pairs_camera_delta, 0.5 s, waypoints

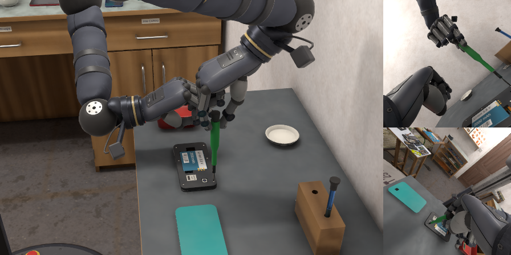R 44 -8 857, -6 80 60, -97 10 -23, 1, tips 14 38 124, 15 62 125, 7 45 62, -10 43 56, -21 40 52. L 41 -24 985, 85 29 44, -50 69 52, 0, tips 21 -44 81, 17 -48 124, 6 -44 74, -10 -40 66, -23 -38 60. Base. Camera 1489, -1 -83 -56

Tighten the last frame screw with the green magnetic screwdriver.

R: position x=+1 y=+3 z=+1 rotation rx=+0.2 ry=+21.8 rz=+14.5 grip=-1 thumb thumb_x=+3 thumb_y=+18 thumb_z=-7 index index_x=+3 index_y=-20 index_z=-7 middle middle_x=+0 middle_y=+0 middle_z=+1 ring ring_x=-1 ring_y=-1 ring_z=+0 little little_x=+1 little_y=+0 little_z=+0 | L: position x=+1 y=+0 z=+0 thumb thumb_x=+0 thumb_y=+0 thumb_z=+0 index index_x=+0 index_y=+0 index_z=+1 middle middle_x=+0 middle_y=+0 middle_z=+1 ring ring_x=+0 ring_y=+0 ring_z=+0 little little_x=+0 little_y=+0 little_z=+0 | base forward=+0 left=+0 turn_left=+0.0
